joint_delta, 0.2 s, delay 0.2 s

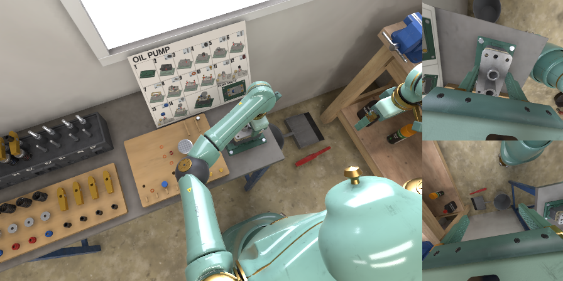R joints 59 93 -39 135 141 -120 84, 310 -381 235, 0 0 -100, 0 100 0, 110. L joints 76 -3 -74 72 105 -121 -160, 485 -60 95, 0 0 -100, -100 2 0, 58. Torso joints 326. Base. Camera 189 211 953, 33 -13 -94, -38 -93 0

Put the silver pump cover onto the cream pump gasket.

L496500500495493505493491 B500500500
